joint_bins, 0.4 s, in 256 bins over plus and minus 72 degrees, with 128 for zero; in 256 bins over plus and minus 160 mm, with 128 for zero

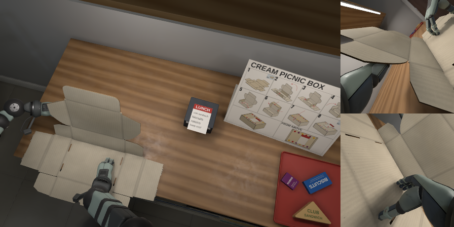R joints 112 13 47 109 35 27 -20, 497 -27 874, 2 1 -100, 94 34 2, 79, tips 14 -6 105, 18 85 105, 2 86 105, -10 86 102. L joints 86 30 44 38 -33 -48 -69, 669 194 916, 21 -39 -90, -40 80 -44, 25, tips 45 -87 63, 22 -121 81, 3 -129 86, -15 -122 82. Torso joints 736. Base. Camera 406 -318 1952, 35 11 -93, 30 -95 0

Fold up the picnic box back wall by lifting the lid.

128 128 128 128 128 128 128 246 127 128 127 128 128 128 128 128 128 128 128 128 160 132 100 169 133 131 118 79 128 128 128 128 128 128 128 128 128 128 128 128 128 128 128 128
